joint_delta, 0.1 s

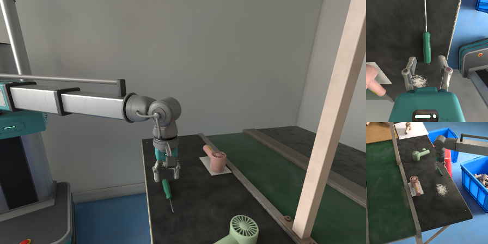R joints -38 204 208 0 -90 54, 750 553 800, 0 0 -100, -27 -96 0, 44. Torso joints 495. Camera 1156 355 1112, -81 50 -31, 52 85 1

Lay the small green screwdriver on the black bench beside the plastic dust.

T472
